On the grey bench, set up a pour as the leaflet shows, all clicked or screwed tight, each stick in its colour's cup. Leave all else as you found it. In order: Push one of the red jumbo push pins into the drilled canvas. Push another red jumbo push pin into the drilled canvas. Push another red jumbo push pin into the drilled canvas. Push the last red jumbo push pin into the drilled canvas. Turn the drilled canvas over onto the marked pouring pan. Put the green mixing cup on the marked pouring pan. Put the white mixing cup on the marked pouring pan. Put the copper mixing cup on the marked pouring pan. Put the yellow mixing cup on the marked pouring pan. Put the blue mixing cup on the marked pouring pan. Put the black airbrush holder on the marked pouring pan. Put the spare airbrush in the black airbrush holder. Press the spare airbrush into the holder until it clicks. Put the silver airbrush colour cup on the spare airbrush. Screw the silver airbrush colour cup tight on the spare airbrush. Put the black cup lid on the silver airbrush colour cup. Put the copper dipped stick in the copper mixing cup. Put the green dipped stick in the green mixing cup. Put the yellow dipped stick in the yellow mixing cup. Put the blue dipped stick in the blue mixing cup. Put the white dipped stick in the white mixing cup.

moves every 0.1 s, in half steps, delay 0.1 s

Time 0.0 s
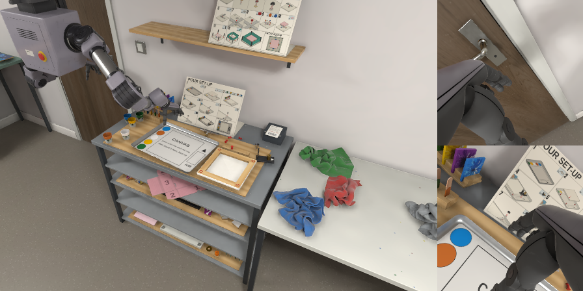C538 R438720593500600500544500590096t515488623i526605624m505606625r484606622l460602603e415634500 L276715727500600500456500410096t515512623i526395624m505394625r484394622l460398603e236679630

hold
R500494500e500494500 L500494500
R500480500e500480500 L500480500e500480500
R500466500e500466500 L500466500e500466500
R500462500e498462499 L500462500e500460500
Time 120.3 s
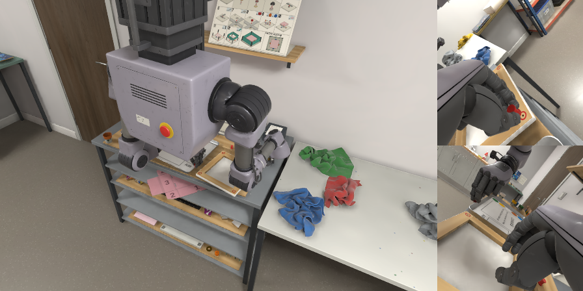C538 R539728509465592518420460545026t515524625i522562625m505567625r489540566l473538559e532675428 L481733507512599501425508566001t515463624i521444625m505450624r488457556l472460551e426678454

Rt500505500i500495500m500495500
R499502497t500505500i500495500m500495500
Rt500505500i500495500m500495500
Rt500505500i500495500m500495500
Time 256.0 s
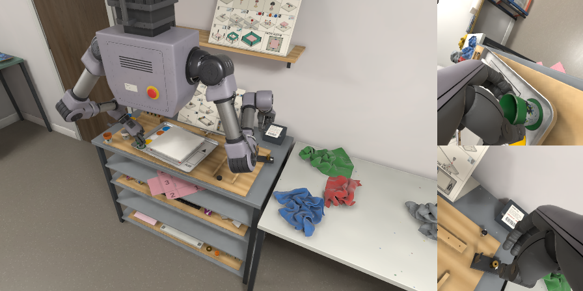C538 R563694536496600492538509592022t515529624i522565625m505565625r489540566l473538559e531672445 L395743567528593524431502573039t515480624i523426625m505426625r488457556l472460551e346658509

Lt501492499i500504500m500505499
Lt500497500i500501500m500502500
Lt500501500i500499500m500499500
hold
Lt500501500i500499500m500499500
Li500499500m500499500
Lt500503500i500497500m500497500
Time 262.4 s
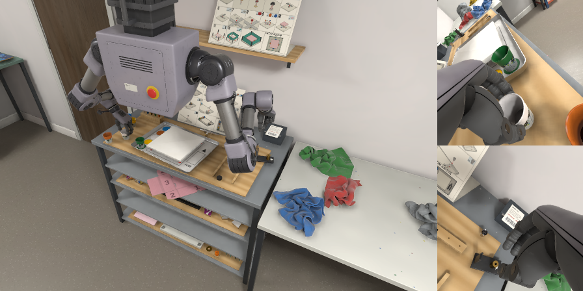C538 R563694536496600492538509592022t515529624i522565625m505565625r489540566l473538559e531672445 L368744588500600500411499545039t515481624i523427625m505427625r489460562l473462556e349657532

Lt501488498r500499497l500500498
L500498500
L500484500r500499497l500499498
L500466500
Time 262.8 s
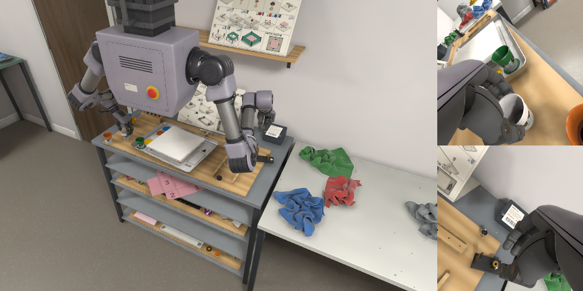C538 R563694536496600492538509592022t515529624i522565625m505565625r489540566l473538559e531672445 L368743588500600500411500545039t514481624i523427626m505427625r488459558l473462554e348656531

L502444501
L511430501m500506499r500499499l500499498
L535424502500504500500
L563430504497508501500
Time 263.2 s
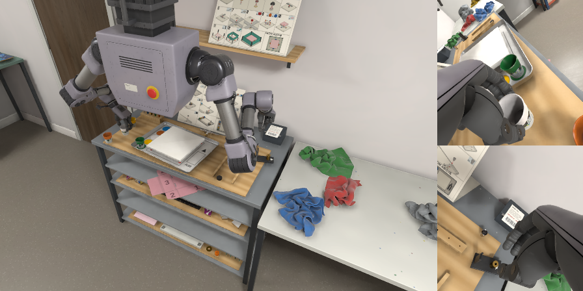C538 R563694536496600492538509592022t515529624i522565625m505565625r489540566l473538559e531671445 L368733588499600501411499545039t514481624i523427626m505427625r488459556l473461552e341650530

L589446506497510501500
L600466507499510502500
L606488508498512504500
L606506508498512504500
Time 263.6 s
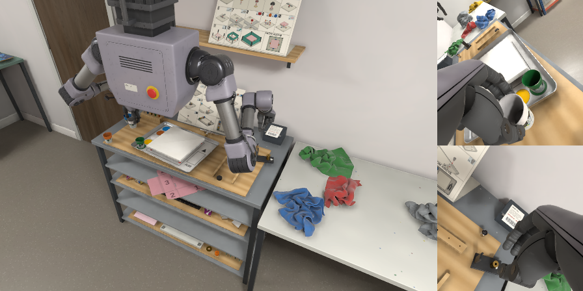C538 R562694536496600492538509592022t515529624i522565625m505565625r489540566l473538559e531672445 L387721589498600500414498551039t514481624i523427626m505427625r488458556l472461551e348657531

L597524508498510504500
L580536506499508502500
L565542504499508502500
L553540503499506502500
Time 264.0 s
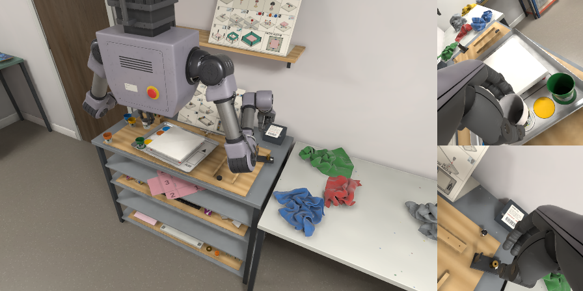C538 R563694536496600492538509592022t515529624i522565625m505565625r489540566l473538559e531672445 L405727591496600499418497557039t514481624i523427626m505427625r488458556l472461551e372670532

L530526502499504502500
L511510501
hold
hold
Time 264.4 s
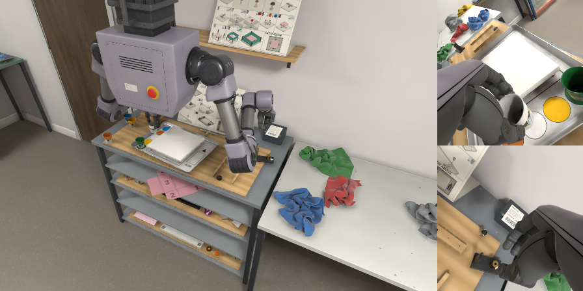C538 R563694536496600492538509592022t515529624i522565625m505565625r489540566l473538559e531672445 L411731591495600498419497559039t514481624i523427626m505427625r488458556l472461551e378672532

L498520499
L496540500502500501500
L497548501
L500540500
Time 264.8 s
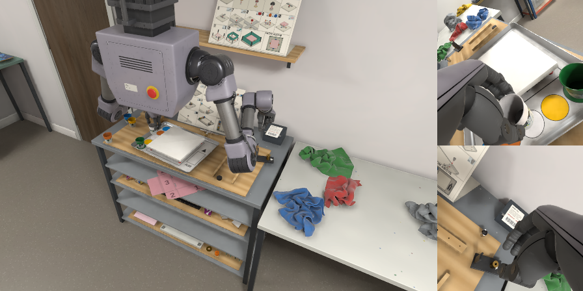C538 R563694536496600492538509592022t515529624i522565625m505565625r489540566l473538559e531672445 L410735591495600499419496559039t514481624i523427626m505427625r488458556l472461551e379673532

L500532500
L498524499
hold
L500504500
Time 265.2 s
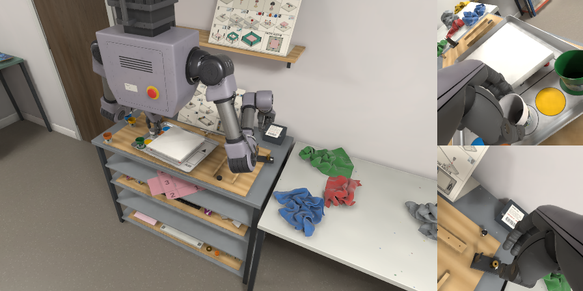C538 R563694536496600492538509592022t515529624i522565625m505565625r489540566l473538559e531672445 L410743591494600499419496559039t514481624i523427626m505427625r488458556l472461551e383673533

hold
hold
Lt502491499i500505499m500504499r500499500l500499500
Lt501497500i500502500m500502500
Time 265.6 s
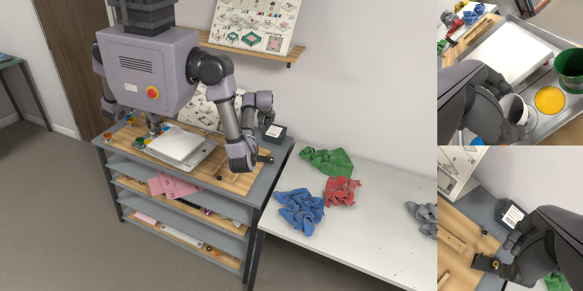C538 R563694536496600492538509592022t515529624i522565625m505565625r489540566l473538559e531672445 L410743591494600499419496559039t514481624i523427626m505427625r488458556l472461551e383673533

Lt500501500i500499500m500499500r500501500l500501500
Lr500501500l500501500
Lt499500500i500499500m500499500
Lt499500500i500499500m500499500
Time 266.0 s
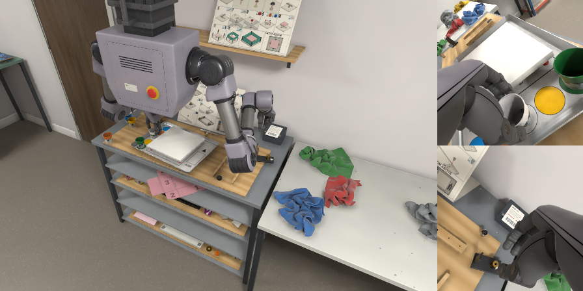C538 R563694536496600492538509592022t515529624i522565625m505565625r489540566l473538559e531672445 L410743591494600499419496559042t515483624i523425626m505426626r488458556l472461551e383673533

Lt500502500i500497500m500497500
Lt500506500i501493500m500492500r500501503l500501502
Lt501507500i501493500m500492500r500501505l500501504
Lt501505500r500501507l500501505
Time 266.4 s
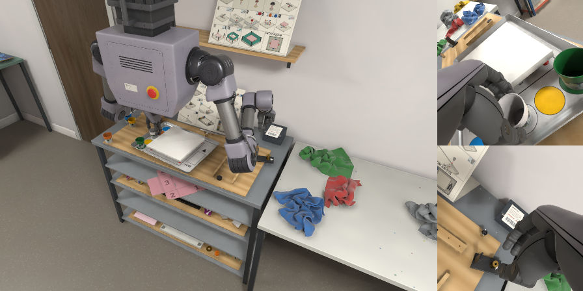C538 R563694536496600492538509592022t515529624i522565625m505565625r489540566l473538559e531672445 L410743591494600499419496559050t514486625i523421626m505421626r488459557l473461552e383673533

Lr500501506l500501505
Lr500501505l500500504
Ll500500503
Ll500500502
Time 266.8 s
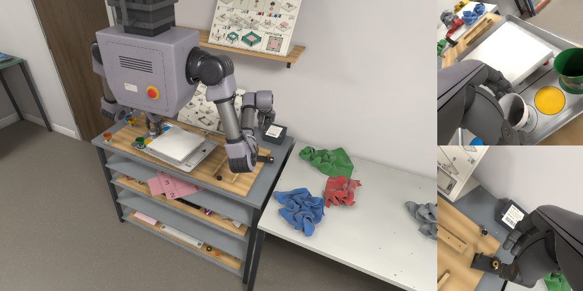C538 R563694536496600492538509592022t515529624i522565625m505565625r489540566l473538559e531672445 L410743591494600499419496559057t515490625i524418626m505417626r489460565l473462559e383673533

Lt500499500
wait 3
L500496500
L497482496
L493466492
L482452491
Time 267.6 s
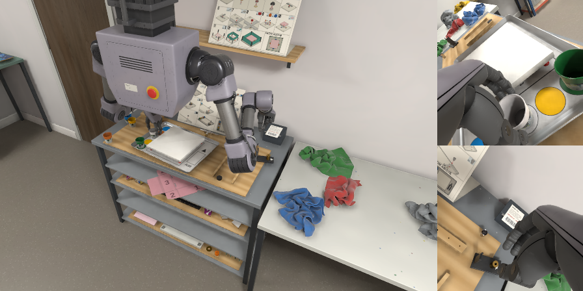C538 R563694536496600492538509592022t515529624i522565625m505565625r489540566l473538559e531672445 L410741591494600499419496559057t515489625i524418626m505417626r489460566l473462559e380673532

L468446492500504500500
L438458493500510500500
L409474493499514497500
L390484495499516497500
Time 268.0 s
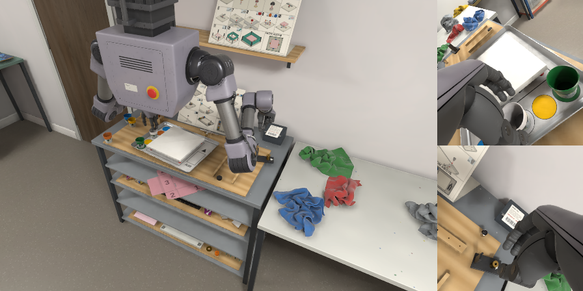C538 R563694536496600492538509592022t515529624i522565625m505565625r489540566l473538559e531671445 L401731589494600500422495563057t515489625i524418626m505417626r489460566l473462559e366668531

L389486497499518497500
L392488496499518497500
L388488494499518497500
L391488493499516497500
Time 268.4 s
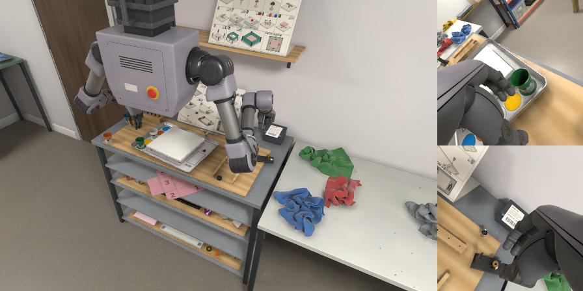C538 R563694536496600492538509592022t515529624i522565625m505565625r489540566l473538559e531671445 L379728588496600500430497572057t515489625i524418626m505417626r489460566l473462559e350657533

L392486496499516497500
L403488497499516497500
L411490497499516497500
L424492494501512498500
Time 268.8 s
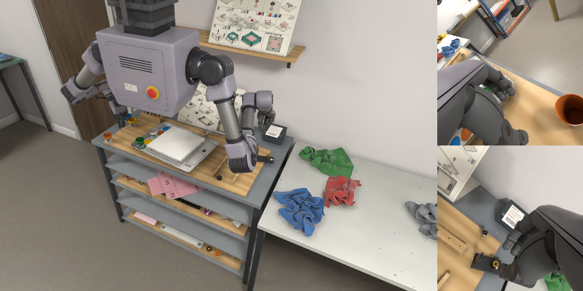C538 R563694536496600492538509592022t515529624i522565625m505565625r489540566l473538559e531671445 L357726587499600500439499579057t515489625i524418626m505417626r489460566l473462559e340647535

L437492495500510500500
L461494498
hold
hold
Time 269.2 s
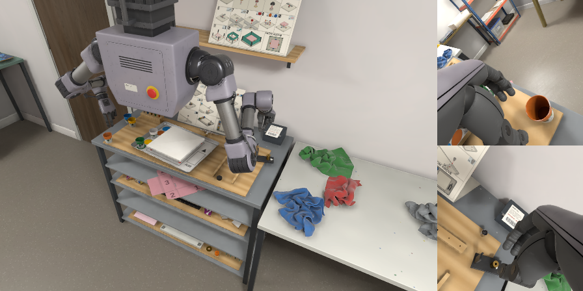C538 R562694536496600492538509592022t515529624i522565625m505565625r489540566l473538559e531672445 L346725586500600500444500583057t515489625i524418626m505417626r489460566l473462559e338644536

hold
hold
hold
L496522487t500502500i500498500m500498500
L491544473
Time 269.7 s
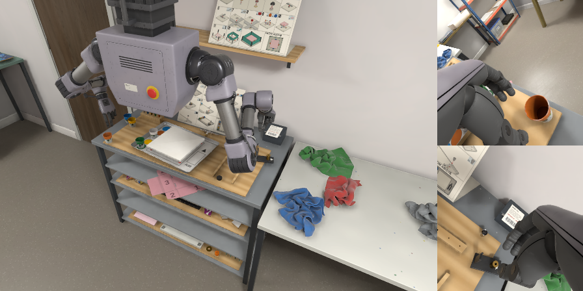C538 R563694536496600492538509592022t515529624i522565625m505565625r489540566l473538559e531672445 L346725586499600500444499583057t515489625i524418626m505417626r489460566l473462559e338645535

L490558463499500497500
L491556469
L493554478
L497548489
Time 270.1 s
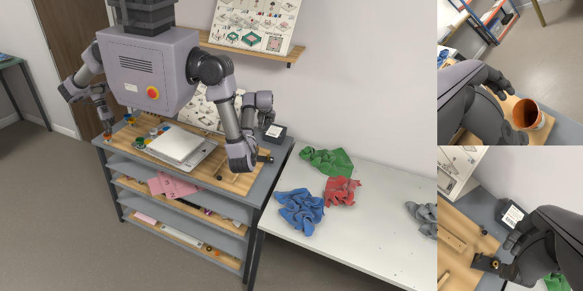C538 R562694536496600492538509592022t515529624i522565625m505565625r489540566l473538559e531672445 L344736580500600500444500583060t515491625i524416626m505415626r489460566l473462559e343650533

L499538497
L498528499
L498516499
L500506500
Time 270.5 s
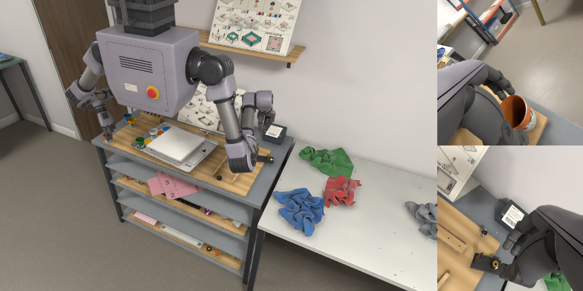C538 R563694536496600492538509592022t515529624i522565625m505565625r489540566l473538559e531672445 L344743578501600500444501583060t515491625i524416626m505415626r489460566l473462559e348655534

hold
hold
Lt500498500i500501500m500502500
Lt500495500i500504500m500505500
hold
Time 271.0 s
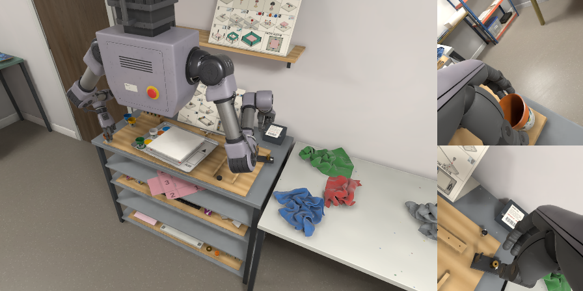C538 R563694536496600492538509592022t515529624i522565625m505565625r489540566l473538559e531672445 L344744579500600500444500583060t515491625i524416626m505415626r489460566l473462559e348655534

Lt500496500i500505500m500505500
Lt500496500i500505500m500505500
Lt500496500i500505500m500505500
Lt500496500i499505500m500506500
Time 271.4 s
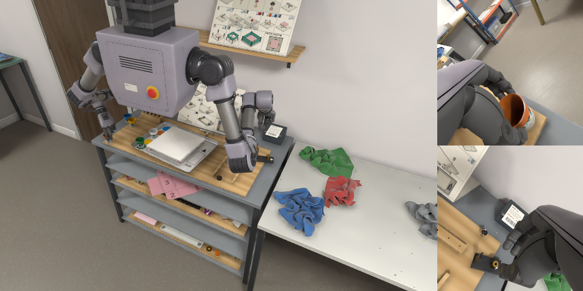C538 R563694536496600492538509592022t515529624i522565625m505565625r489540566l473538559e531672445 L344744579500600500444500583049t515485625i523421626m505422626r489460566l473462559e348655534

Lt500496500i499506500m500506500
Lt500496500i499506500m500506500
Lt500499500i500501500m500501500
Lt500494499i500502499m500502499l500500499
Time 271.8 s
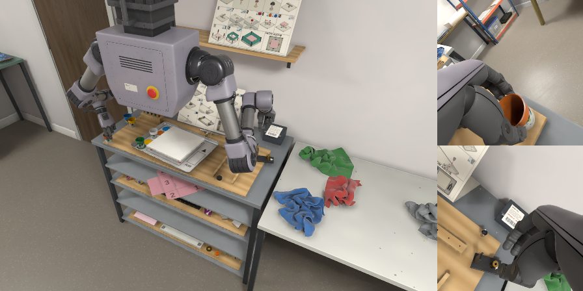C538 R563694536496600492538509592022t515529624i522565625m505565625r489540566l473538559e531672445 L344743579500600500444500583041t515484625i523427626m505428626r489460566l473462559e348655534

Lt501489498i500504499m500503498r500500497l500500497
Lt501487498i500505499m500505498
Li500506499r500500497
Li499507499m500507498r500500497l500500498
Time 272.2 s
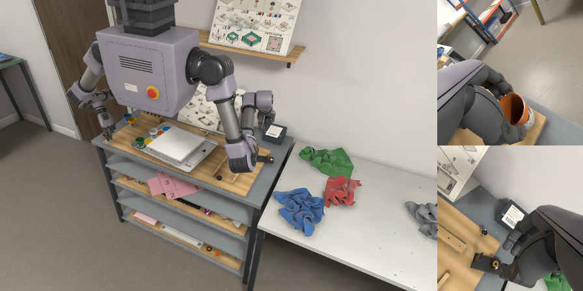C538 R563694536496600492538509592022t515529624i522565625m505565625r489540566l473538559e531672445 L344744579500600500444500583039t515481624i523427625m505427625r489460563l473462557e348655534

Ll500500498
Lt500488498r500500497l500500498
L500496500m500506499r500499497l500499498
L500482500
L498462499t501488498r500499498l500499498
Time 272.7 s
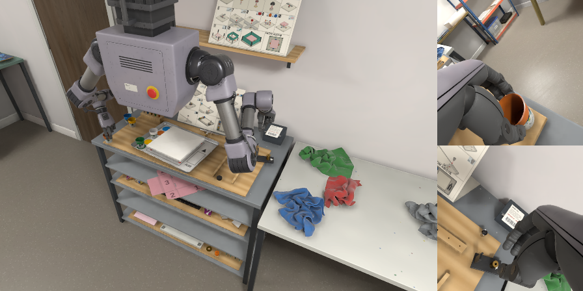C538 R563694536496600492538509592022t515529624i522565625m505565625r489540566l473538559e531672445 L344743579500600500444500583039t515481624i523427625m505428625r489460559l473462554e346654534

L497440501
L497422501r500499498l500499498
L500406500
L506398501
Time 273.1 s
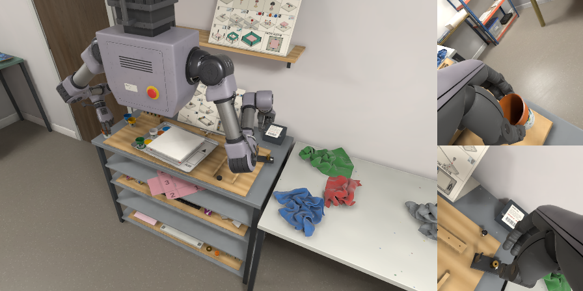C538 R563694536496600492538509592022t515529624i522565625m505565625r489540566l473538559e531671445 L344730579500600500444500583039t515481624i523427625m505428626r488459557l472461552e334640531

L531406509498490499500r500498499l500499499
L560422520499480497500
L587454527499470497500
L601480532499466497500
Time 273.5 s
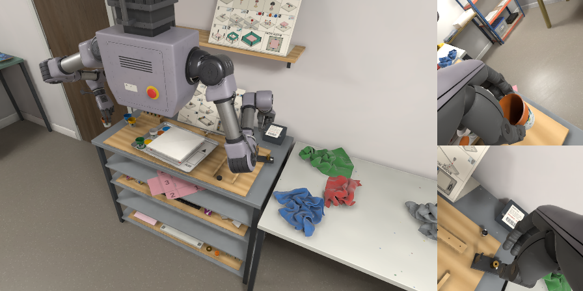C538 R563694536496600492538509592022t515529624i522565625m505565625r489540566l473538559e531671445 L352712581500600500437500578039t515481624i523427625m505428626r488457555l472460551e326623536

L607496533499464497500
L606500535501464498500
L605500536500462500500
L606502535500462500500
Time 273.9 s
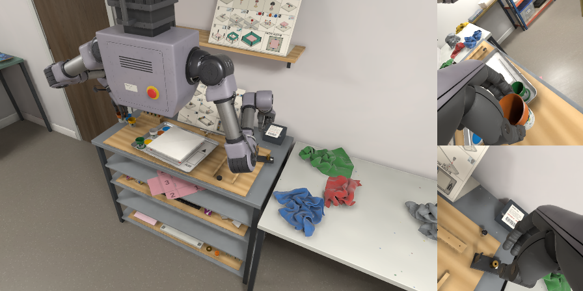C538 R563694536496600492538509592022t515529624i522565625m505565625r489540566l473538559e531672445 L371711587500600500422500562039t515481624i523427625m505428626r488457555l472460551e330633535

L608500535501462498500
L608502535501464498500
L608502535501464498500
L606504535500464500500
